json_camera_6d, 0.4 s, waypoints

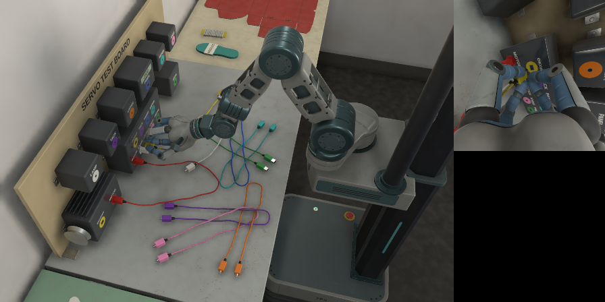R -235 -33 1333, -89 18 42, -5 -95 30, 13, tips 0 -23 155, 10 0 151, 0 9 150, -16 0 153. Base. Camera 1932, 1 -65 -76
{"arm": {"position": [-0.235, -0.033, 1.333], "rotation": [-0.456, -0.247, -0.855, -0.052, -0.951, 0.303], "gripper": 0.013, "thumb": [0.000, -0.023, 0.155], "index": [0.010, 0.000, 0.151], "middle": [0.000, 0.009, 0.150], "ring": [-0.016, 0.000, 0.153]}, "base": [0.000, 0.000, 0.000]}

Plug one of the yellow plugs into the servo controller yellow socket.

{"arm": {"position": [-0.236, -0.034, 1.334], "rotation": [-0.456, -0.248, -0.855, -0.052, -0.951, 0.303], "gripper": 0.000, "thumb": [0.001, -0.007, 0.147], "index": [-0.001, 0.000, 0.144], "middle": [0.000, 0.000, 0.145], "ring": [-0.004, -0.006, 0.146]}, "base": [0.000, 0.000, 0.000]}
